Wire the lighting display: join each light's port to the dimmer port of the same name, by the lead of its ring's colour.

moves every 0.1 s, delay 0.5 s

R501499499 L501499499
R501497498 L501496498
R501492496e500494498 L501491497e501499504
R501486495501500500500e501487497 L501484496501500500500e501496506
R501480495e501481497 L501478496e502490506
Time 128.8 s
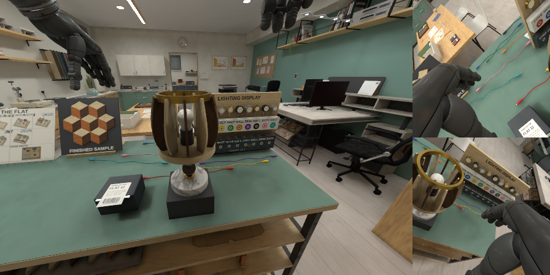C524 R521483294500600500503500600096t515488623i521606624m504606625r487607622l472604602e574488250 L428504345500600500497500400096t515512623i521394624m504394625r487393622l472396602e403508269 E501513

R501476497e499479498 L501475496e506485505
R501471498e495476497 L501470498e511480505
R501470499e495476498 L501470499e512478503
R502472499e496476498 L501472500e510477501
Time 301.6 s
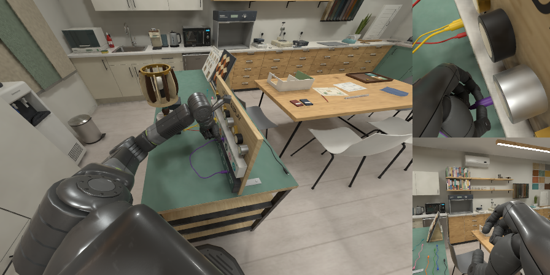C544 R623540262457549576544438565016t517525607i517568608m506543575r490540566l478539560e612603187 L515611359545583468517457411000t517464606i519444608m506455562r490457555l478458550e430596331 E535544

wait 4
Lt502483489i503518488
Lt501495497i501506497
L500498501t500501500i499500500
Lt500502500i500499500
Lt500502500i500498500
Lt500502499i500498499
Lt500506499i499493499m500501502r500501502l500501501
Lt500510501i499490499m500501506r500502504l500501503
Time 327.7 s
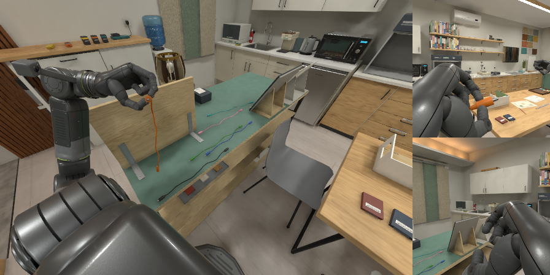C544 R623539262457549576544438565016t517525607i517568608m506543575r490540566l478539560e612603187 L468540323576548457435562455001t518465606i519444608m507455561r490457555l477458550e399601301 E535544

hold
Lt505488494
hold
B498500499
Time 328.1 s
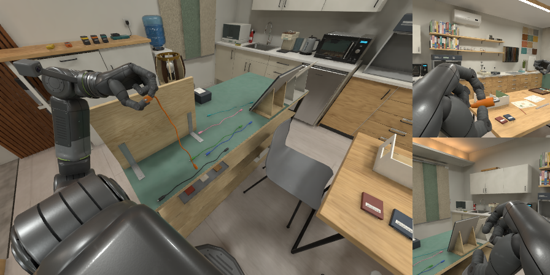C544 R623539262457549576544438565016t517525607i517568608m506543575r490540566l478539560e612603187 L469541323576548457435561455000t516465606i526446607m507455562r490457556l478458551e399601301 E535544

Li495510493 B490498493
B477495484
Lt506488493 B463492475
Li501511494 B453490469
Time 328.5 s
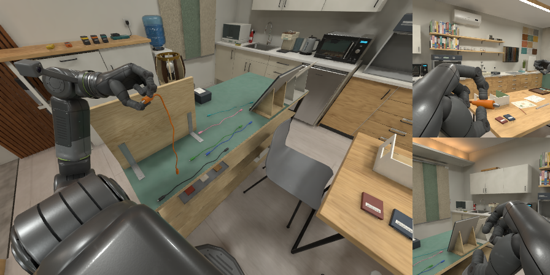C544 R623539262457549576544438565016t517525607i517568608m506543575r490540566l478539560e612603187 L469541323576548457435562455000t516465606i526446607m507455562r490457556l478458551e399601301 E535544

B449490467
B452491468
Lt501488494i500512492 B460492473
B473495481
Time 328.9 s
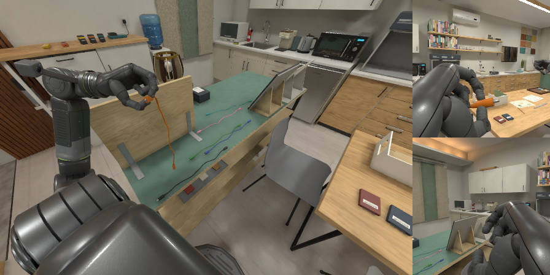C545 R623540262457549575544439565016t517525607i517568608m506543575r490540566l478539560e610603181 L468541323576548457435561454001t518466606i519444607m507455562r490457556l478458551e398601297 E535544

B488498492
Li502511493 B495502495
B492507492
B483513484
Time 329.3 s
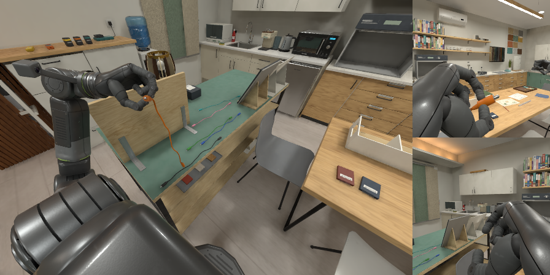C544 R623539262457548576544438565016t517525607i517568608m506543575r490540566l478539560e611603186 L469540324576549457435562455001t521465606i522444608m507455562r490457556l478458551e399601302 E535544

B474519477
B466524471
B460529466
Lt499489494 B454533460
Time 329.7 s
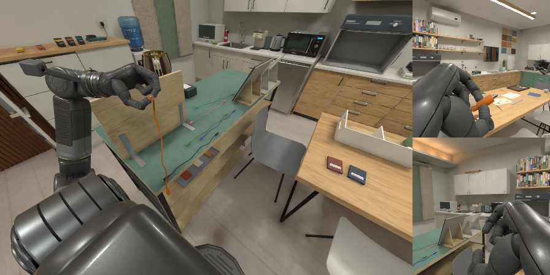C544 R624540263457549576544438565016t517525607i517568608m506543575r490540566l478539560e611603187 L469541324576549457435561454001t521465606i519444608m507455562r490457556l478458551e398601302 E535544

B451536456
B447539452
B445542449
B443544448
